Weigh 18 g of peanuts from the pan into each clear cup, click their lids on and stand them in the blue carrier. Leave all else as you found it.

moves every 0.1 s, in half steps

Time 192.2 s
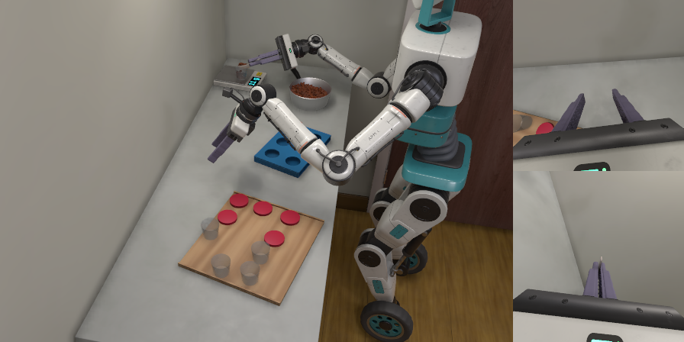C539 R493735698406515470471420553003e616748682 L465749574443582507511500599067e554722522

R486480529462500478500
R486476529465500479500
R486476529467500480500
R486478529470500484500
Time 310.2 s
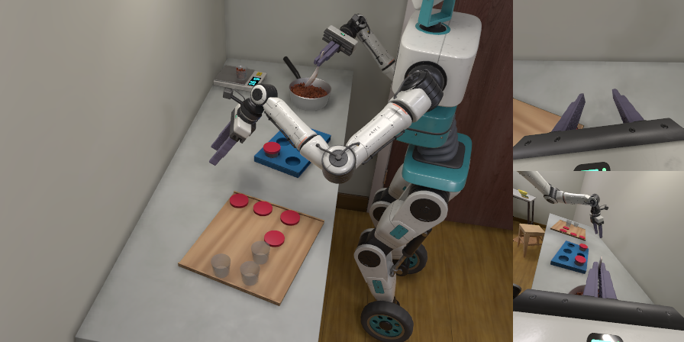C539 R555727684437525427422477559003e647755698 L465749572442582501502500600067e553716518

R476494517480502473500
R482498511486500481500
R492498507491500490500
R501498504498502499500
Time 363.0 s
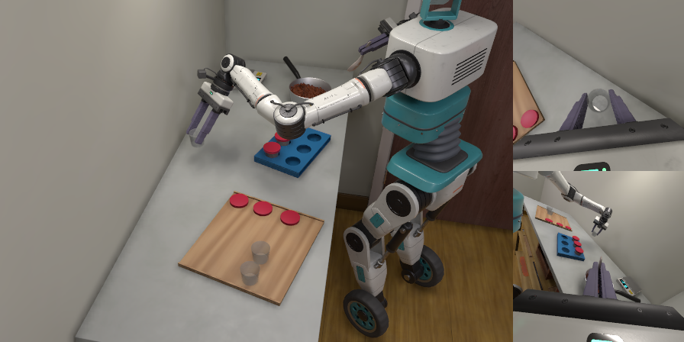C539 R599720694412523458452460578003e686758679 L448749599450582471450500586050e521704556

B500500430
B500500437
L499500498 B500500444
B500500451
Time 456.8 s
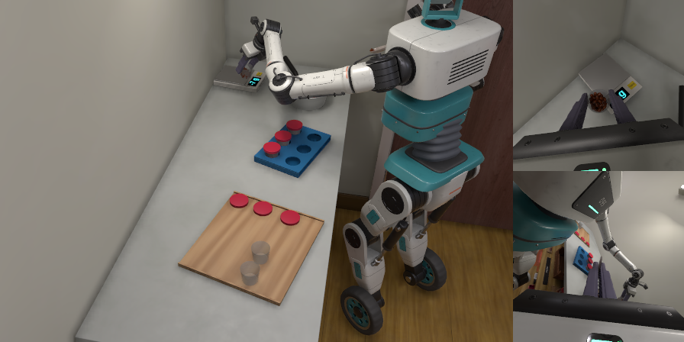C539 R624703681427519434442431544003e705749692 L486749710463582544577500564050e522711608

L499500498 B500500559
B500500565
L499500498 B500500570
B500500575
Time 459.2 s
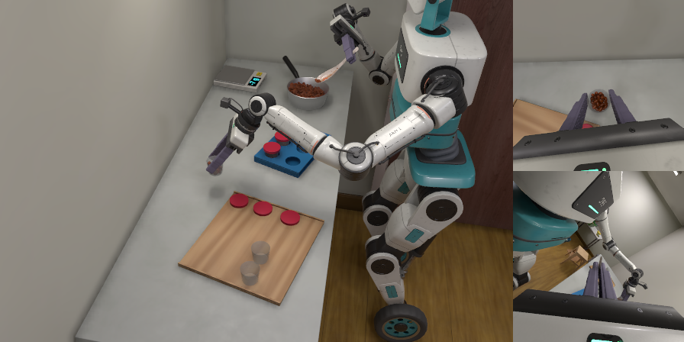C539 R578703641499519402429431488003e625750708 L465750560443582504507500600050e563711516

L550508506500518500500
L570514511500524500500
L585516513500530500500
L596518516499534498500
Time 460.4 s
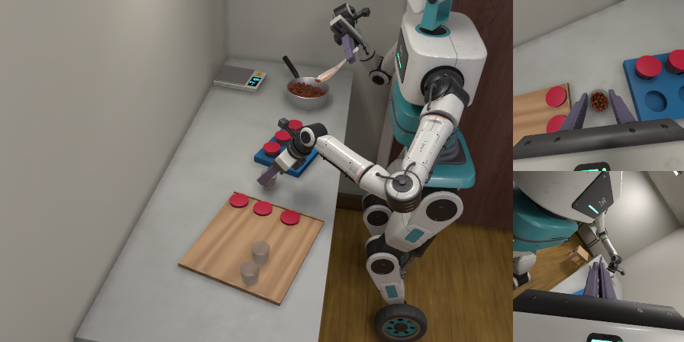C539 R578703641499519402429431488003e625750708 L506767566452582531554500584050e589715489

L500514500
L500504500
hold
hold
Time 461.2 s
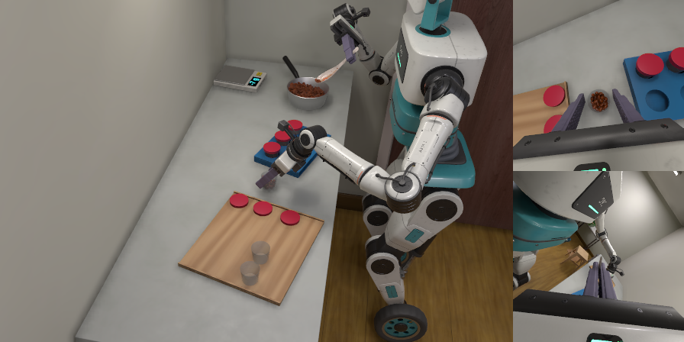C539 R578703641499519402429431487003e625750708 L506768566452582531554500584067e589715490

hold
hold
L500496500
L500484500
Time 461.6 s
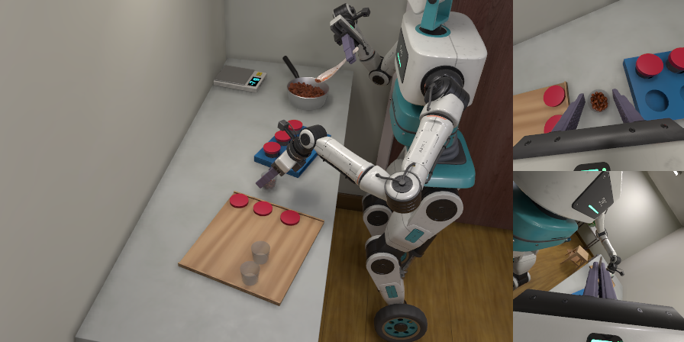C539 R578703641499519402429431487003e625750708 L506768566452582531554500584067e589715490

L500466500
L499444498
L502434493498506501500
L508442483496520499500
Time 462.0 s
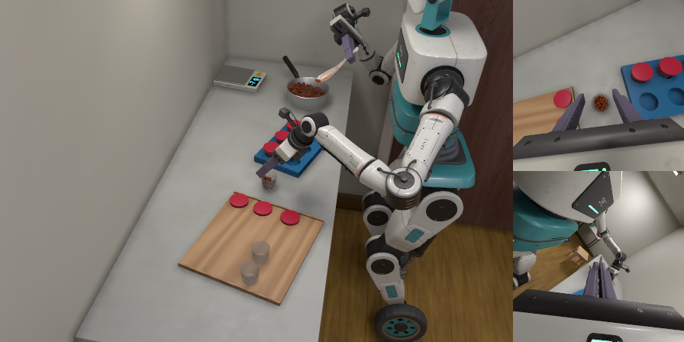C539 R578703641499519402429431488003e625750708 L507755565453582532557501582067e588712489

L514460471496534499500
L523482456495550497500
L525498445493562498503
L528502440491568498500
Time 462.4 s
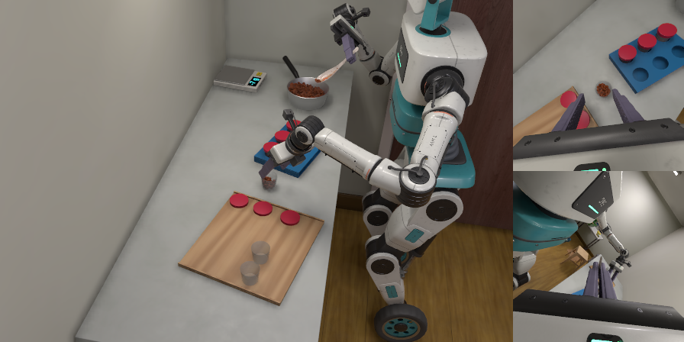C539 R578703641499519402429431488003e625750708 L511752554470585544585503553067e593704483

L532502439491570498500
L532500439491570498500
L531500437491568496500
L530502437491568496500
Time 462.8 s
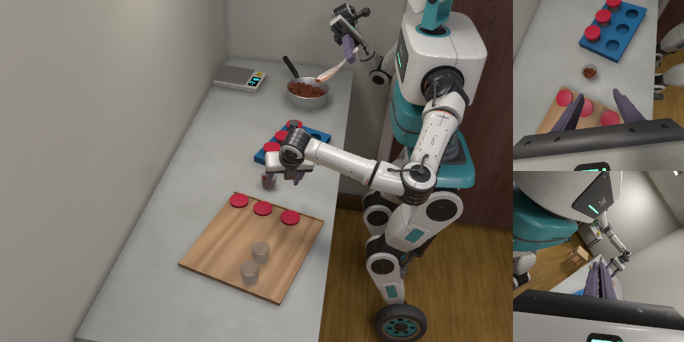C539 R578703641499519402429431488003e625750708 L518752540495588547600503504070e592702483

L528502440491564498500
L525502445491556498500
L522504454493548498500
L517508464494536500500
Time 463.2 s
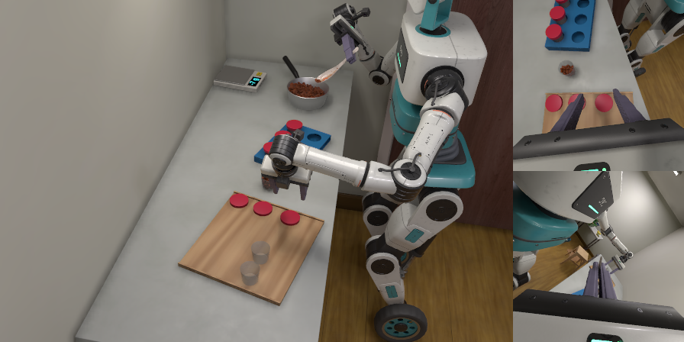C539 R578703641499519402429431488003e625750708 L524753529514590541593501464070e587702486

L509514474496524499500
L504520486498512499500
L501520496498504501500
hold
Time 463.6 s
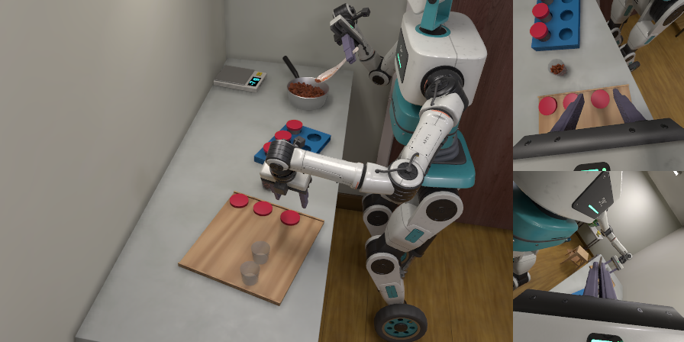C539 R578703641499519402429431487003e625750708 L525756527518591538590501457070e586703487

hold
hold
L500508500
L500518500
L501532502
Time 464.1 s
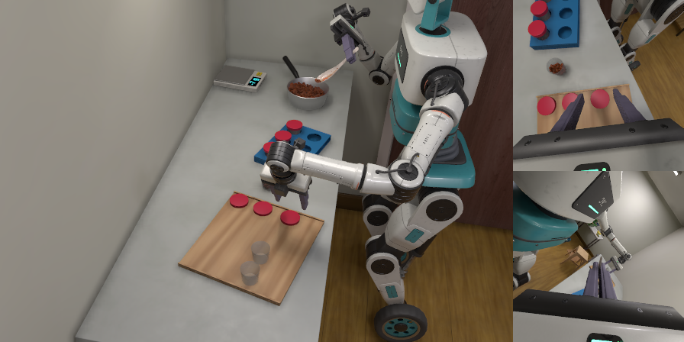C539 R578703641499519402429431487003e625750708 L525758527518591538590501457070e586704487

L501544502
L501550502499500498500
L500548500
L500536500
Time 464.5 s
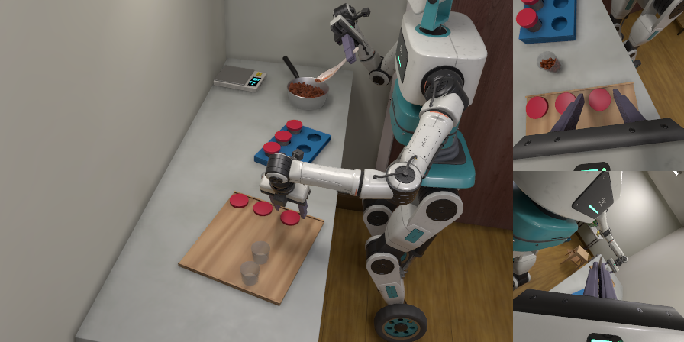C539 R578703641499519402429431487003e625750708 L525767527519590538590500457070e586707488

L498522501
L500510500
hold
hold
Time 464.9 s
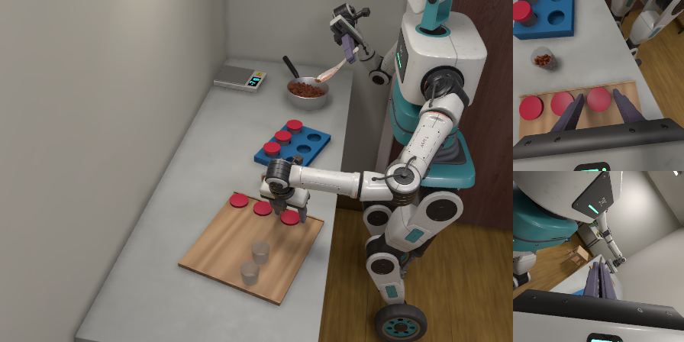C539 R578703641499519402429431487003e625750708 L525771527518591538590500457070e586708488

L500500500500500500485
hold
hold
hold
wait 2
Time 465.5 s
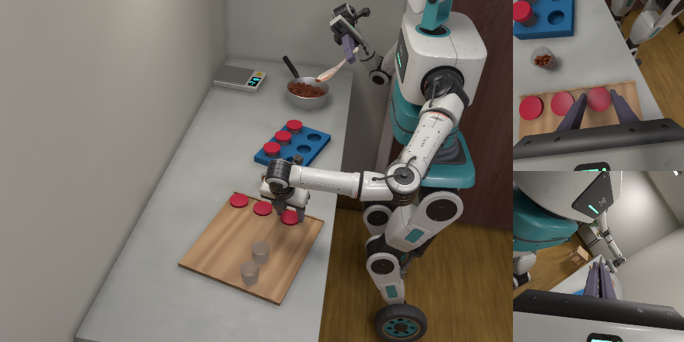C539 R578703641499519402429431487003e625750708 L525771527518591538590500457058e586708488

L498486501
L498470501
L501448502500498500500
L500432506500494500500
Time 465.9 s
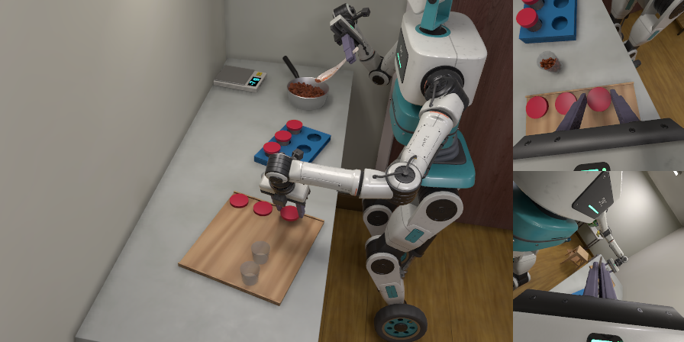C539 R578703641499519402429431487003e625750708 L525767527518591538590500457057e586706487

L498440515500480500500
L496460528500464500500
L494482543500448500500
L490496553502436499500
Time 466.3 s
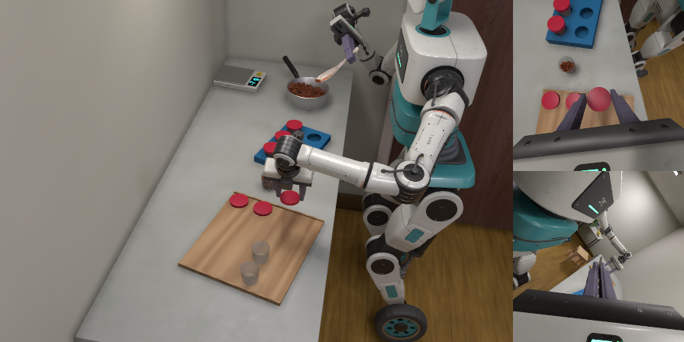C539 R578703641499519402429431487003e625750708 L524756532510591540597500476057e590703484

L490500553502430499500
L490500553500428500500
L490500553500428500500
L490500551502430501500
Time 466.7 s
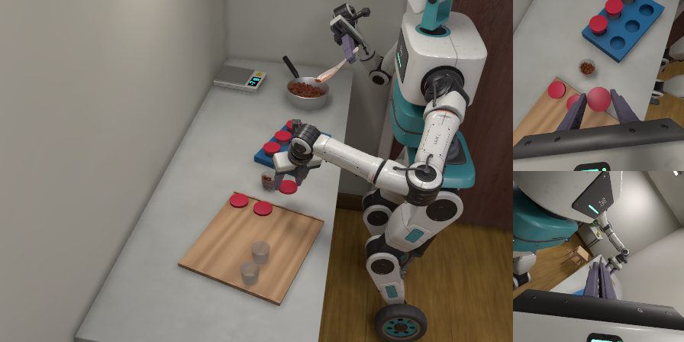C539 R578703641499519402429431487003e625750708 L522756545485591539594500535057e596701481

L492498544502436501500
L494498537502444499500
L494500531502454499500
L496500522502464499500
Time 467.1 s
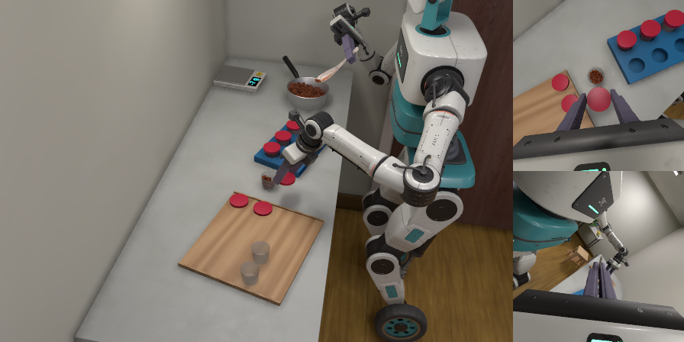C539 R578703641499519402429431487003e625749708 L520755554470590530571500570057e594703482

L498500513500476500500
L498500509500486500500
hold
hold
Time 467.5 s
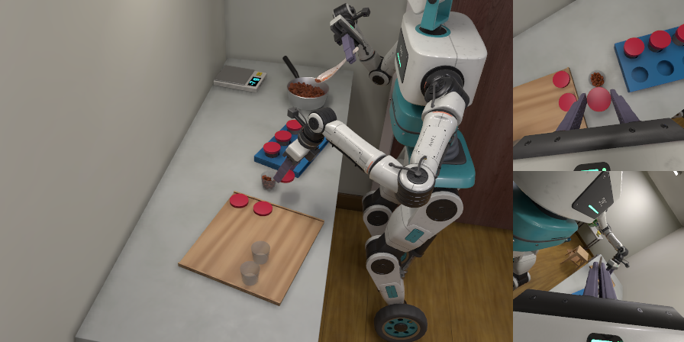C539 R578703641499519402429431487003e625749708 L520755556466590526562500579057e593704483

hold
L495502506
L487504512
L473506522
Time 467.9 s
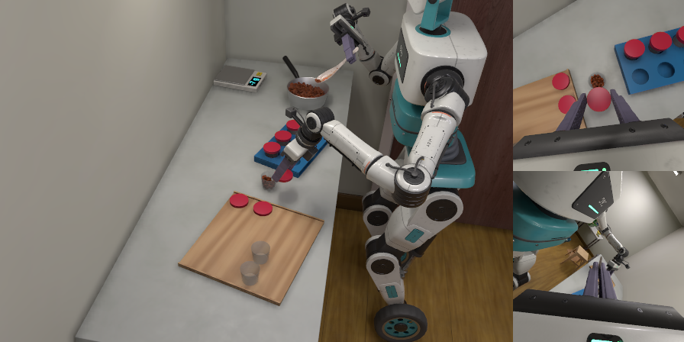C539 R578703641499519402429431487003e625750708 L518756558466590526562500579057e591706484

L463508530e461518530
L456512534
L456514534
L471522523
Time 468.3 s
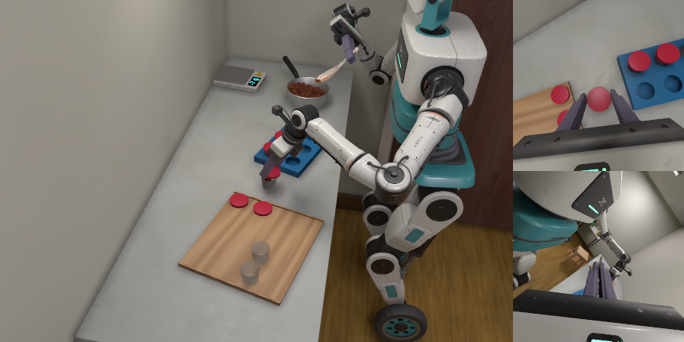C539 R578703641499519402429431487003e625750708 L508759565467591526562500579057e582710492

L490528509
L499524502
L500516500500498500500
L500508500
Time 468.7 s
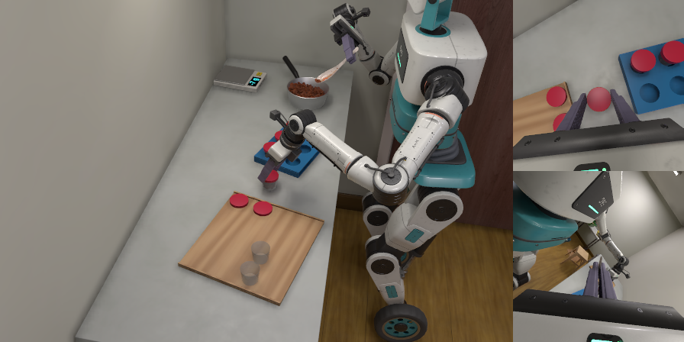C539 R578703641499519402429431487003e625750708 L508763565466591526561500579057e581712494

hold
hold
L499504498500500500509
hold
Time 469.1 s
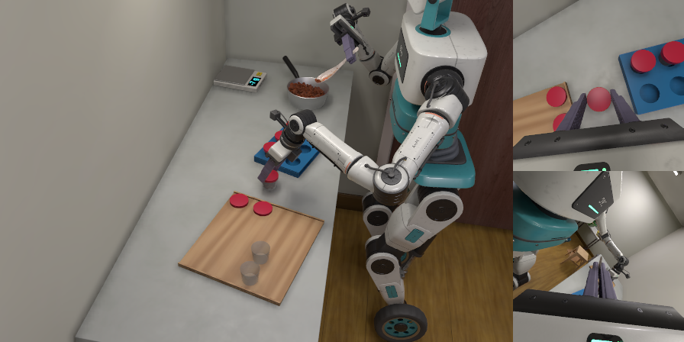C539 R578703641499519402429431487003e625750708 L508763565466590526561500579057e582712494

hold
hold
hold
L500500500
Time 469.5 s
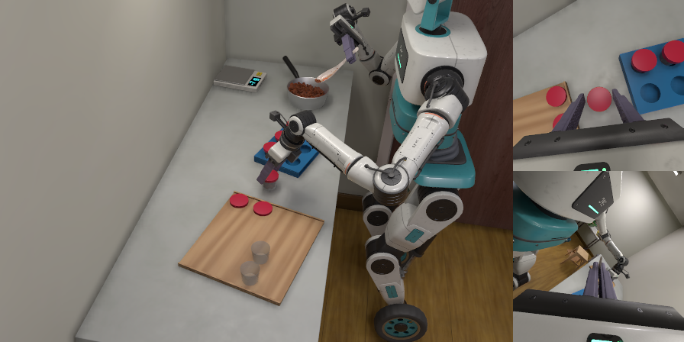C539 R578703641499519402429431487003e625750708 L508764565466591526561500579066e582713494

L501496502
L498490501
L494484502
L494484502
